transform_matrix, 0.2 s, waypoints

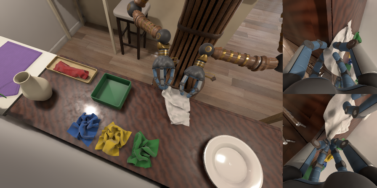R 592 -124 54, 71 31 -63, 68 -7 73, 1, tips 0 -11 181, 13 3 182, 0 9 182, -11 -1 181. L 564 23 8, 79 -8 -61, 50 66 56, 33, tips 0 26 179, 26 0 179, 0 -26 179, -27 0 179. Base. Camera 1036 -112 745, -44 -15 -88, -35 93 2
right matrix: -0.180 0.683 0.708 0.592 0.948 -0.072 0.310 -0.124 0.263 0.727 -0.635 0.054; gripper: 0.001; thumb: 0.000 -0.011 0.181; index: 0.013 0.003 0.182; middle: 0.000 0.009 0.182; ring: -0.011 -0.001 0.181
left matrix: -0.356 0.496 0.792 0.564 0.747 0.661 -0.078 0.023 -0.562 0.564 -0.606 0.008; gripper: 0.033; thumb: 0.000 0.026 0.179; index: 0.026 0.000 0.179; middle: 0.000 -0.026 0.179; ring: -0.027 0.000 0.179
base: 0.000 0.000 0.000

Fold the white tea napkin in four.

right matrix: -0.184 0.684 0.706 0.592 0.950 -0.060 0.306 -0.125 0.252 0.727 -0.638 0.054; gripper: 0.000; thumb: 0.000 -0.002 0.176; index: 0.000 0.000 0.175; middle: 0.000 -0.001 0.177; ring: 0.000 0.000 0.176
left matrix: -0.355 0.495 0.793 0.564 0.748 0.660 -0.078 0.023 -0.561 0.565 -0.604 0.008; gripper: 0.010; thumb: 0.000 0.016 0.175; index: 0.012 0.000 0.173; middle: 0.000 -0.012 0.173; ring: -0.013 0.000 0.173
